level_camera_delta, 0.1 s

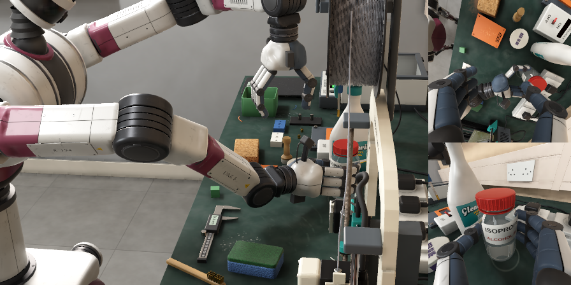R 257 668 1316, 86 14 49, 49 -1 -87, 56, tips 0 -39 145, 23 35 146, 0 35 146, -23 35 146. L 130 519 1348, 0 100 -1, 99 0 17, 80, tips 0 49 145, 23 -48 147, 0 -48 147, -23 -48 146. Camera 1496, -2 41 91, 100 4 0

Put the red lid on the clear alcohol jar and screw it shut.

R505504500500500500485t500530492i500484497m500483497r500483497 L500500500500500500501t500500500i500500500m500500500r500500500
